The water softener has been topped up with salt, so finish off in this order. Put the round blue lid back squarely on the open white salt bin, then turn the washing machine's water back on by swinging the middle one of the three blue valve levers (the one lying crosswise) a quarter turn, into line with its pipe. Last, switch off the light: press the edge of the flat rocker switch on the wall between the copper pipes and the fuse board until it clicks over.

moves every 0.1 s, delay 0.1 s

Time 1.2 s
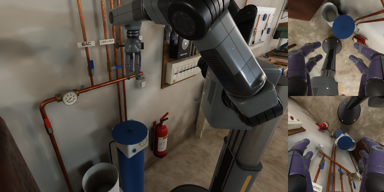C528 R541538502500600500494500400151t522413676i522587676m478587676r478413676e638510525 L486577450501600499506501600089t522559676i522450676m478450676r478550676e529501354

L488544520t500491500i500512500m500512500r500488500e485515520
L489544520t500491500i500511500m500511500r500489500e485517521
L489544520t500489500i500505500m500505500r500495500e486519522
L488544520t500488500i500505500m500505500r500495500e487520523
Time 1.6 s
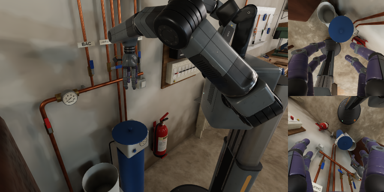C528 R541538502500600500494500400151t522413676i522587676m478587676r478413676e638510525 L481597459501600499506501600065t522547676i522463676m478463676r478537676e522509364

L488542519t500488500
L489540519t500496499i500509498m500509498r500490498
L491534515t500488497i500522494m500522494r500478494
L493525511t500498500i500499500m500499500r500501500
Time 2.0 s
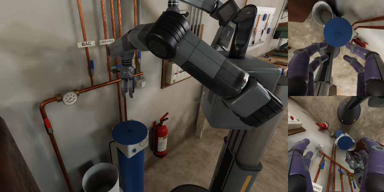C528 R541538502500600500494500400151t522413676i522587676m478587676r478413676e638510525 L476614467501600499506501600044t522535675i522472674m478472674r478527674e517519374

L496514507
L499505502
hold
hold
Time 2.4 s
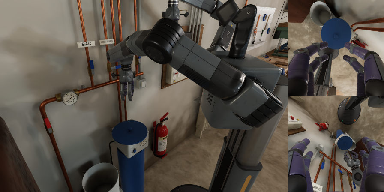C528 R541538502500600500494500400151t522413676i522587676m478587676r478413676e638510525 L475618469500600500506500600049t522534676i522466676m478466676r478534676e516521376

hold
R500502500 L499502500e498504498
R500506500e500506500 L499506500e498509498
R500511500e500512500 L500511500e499513499
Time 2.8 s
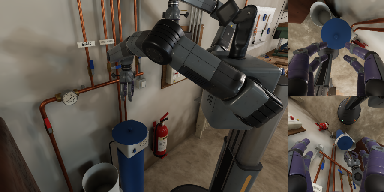C528 R541539502500600500494500400151t522413676i522587676m478587676r478413676e638511525 L475620469500600500506500600050t522534676i522466676m478465676r478534676e515523375

R500516500e500517500 L500516500e500517500
R500521500e500520500 L500521500e500520500
R500526499e501522501 L501526500e499522500
R500524499e501521501 L500524500e499521500
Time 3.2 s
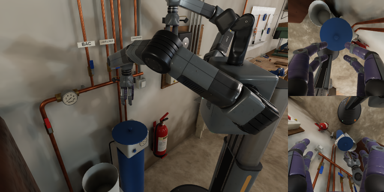C528 R541549502500600500494500400151t522413676i522587676m478587676r478413676e638520525 L475629469500600500506500600050t522534676i522466676m478465676r478534676e515532375

R500520500e500520500 L500520500e500519500
R500519500e500520500 L500519499e500519500
R500518499e500520500 L500518499e500519499
R500518499e500519500 L500518500e500520500
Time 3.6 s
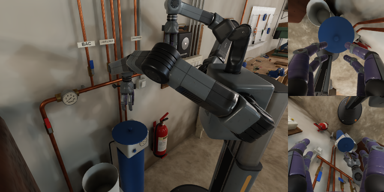C528 R541558502500600500494500400151t522413676i522587676m478587676r478413676e638529525 L475639469500600500506500600050t522534676i522466676m478465676r478534676e515541375

R500518500e500519500 L500518500e500519500
R500519500e500519500 L500520500e500519500
R500518500e500519500 L500518500e500519500
R500519500e500519500 L501518500e500519500
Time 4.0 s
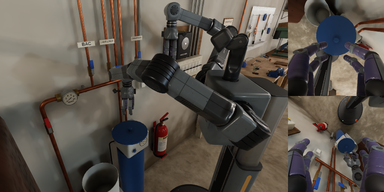C528 R541566502500600500494500400151t522413676i522587676m478587676r478413676e638537525 L475647469500600500506500600050t522534676i522466676m478465676r478534676e515549375

R501519499e500519500 L500518499e500519500
R501518499e500519500 L500519499e500519500
R500518499e500519500 L500519500e500519500
R500519500e500519500 L500519500e500519500
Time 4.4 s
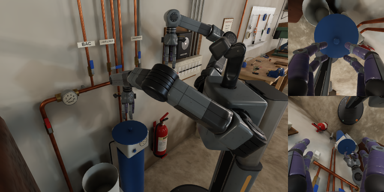C528 R541575502500600500494500400151t522413676i522587676m478587676r478413676e638546525 L475656469500600500506500600050t522534676i522466676m478465676r478534676e515558375

R500519500e500519500 L500519500e500519500
R500517500e500519499 L500517500e501518500
R500513500e499518498 L500513500e502517499
R500508499e499511499 L500508499e501511499
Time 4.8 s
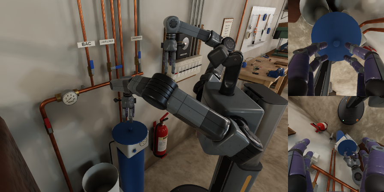C528 R541582502500600500494500400151t522413676i522587676m478587676r478413676e638554525 L475663469500600500506500600050t522534676i522466676m478465676r478534676e515566375

hold
hold
hold
hold
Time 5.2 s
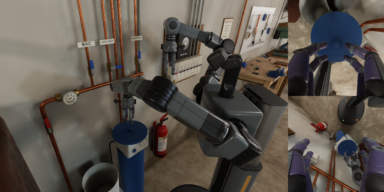C528 R541582502500600500494500400151t522413676i522587676m478587676r478413676e638555525 L475663469500600500506500600050t522534676i522466676m478465676r478534676e515567375

L501508500t500497500i500502500m500502500r500498500
R500500500 L501517500t500489500i500511500m500511500r500489500
L500523500t500496499i500506499m500505499r500495499
L500525500t500487496i500520494m500520494r500480494e493514501
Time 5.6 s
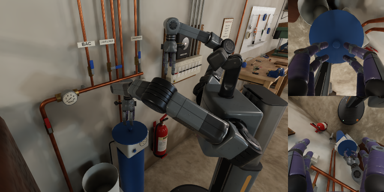C528 R541582502500600500494500400151t522413676i522587676m478587676r478413676e638555525 L475669469500600500506500600036t522527676i522472676m478472676r478528676e514570376

L501526500t500496500i500504500m500505500r500495500e490519499
L500526500t500498501m500502501r500498501
L500523500t500500501i500500501m500500501r500500501
L501519500t500486495i500520493m500519493r500481493
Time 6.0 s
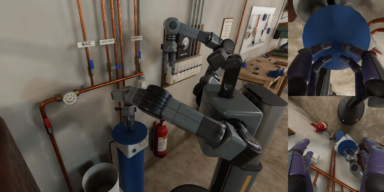C528 R541583502500600500494500400151t522413676i522587676m478587676r478413676e638555525 L475682469500600500506500600024t522522675i522479675m478479675r478521675e511577376

L501511500t500495499i500506499m500506499r500494499
Lt500490497i500513496m500513496r500487496
Lt500509504i500488505m500488505r500512505
Lt500502503i500496504m500496504r500504504
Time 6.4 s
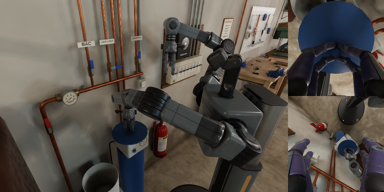C528 R541583502500600500494500400151t522413676i522587676m478587676r478413676e638555525 L475683469500600500506500600005t522514673i522490672m478490672r478510672e510578377

Lt500501503i500497504m500497504r500503504
Lm500502501
Lt500495500i500505500m500505500r500495500
Lt500494500i500506500m500505500r500495500
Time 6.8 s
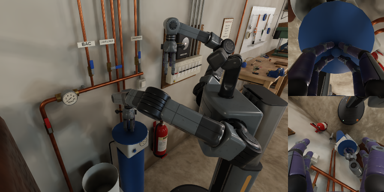C528 R541583502500600500494500400151t522413676i522587676m478587676r478413676e638555525 L475683469500600500506500600009t522515676i522486676m478486676r478514676e510578377

Lm500505500r500495500
Lt500494500i500506500m500505500r500495500
Lt500500499i500500499m500505500r500494500
Lt500488494i500518492m500517492r500483492
Lt500477488i500533481m500532482r500467481
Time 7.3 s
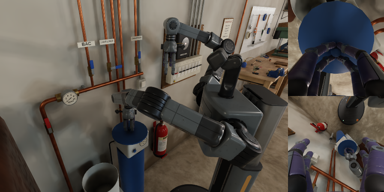C528 R541583502500600500494500400151t522413676i522587676m478587676r478413676e638555525 L475683469500600500506500600000t522509675i522491676m478492676r478508677e510578377

Lt500475487i500535479m500533479r500466478
Lt500480490i500530483m500529483r500470482
hold
hold
L500491500
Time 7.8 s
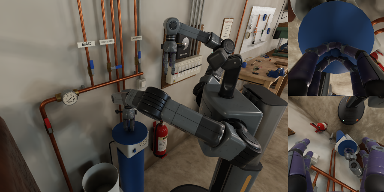C528 R541583502500600500494500400151t522413676i522587676m478587676r478413676e638555525 L475683469500600500506500600000t523506675i522493675m478494675r478507675e510578377

L500483500
L500479500t499479489i500532481m500530482r500469481
L501480500t499478487i500534479m500532480r500467479
L500487499t499475486i500537476m500536477r500463476
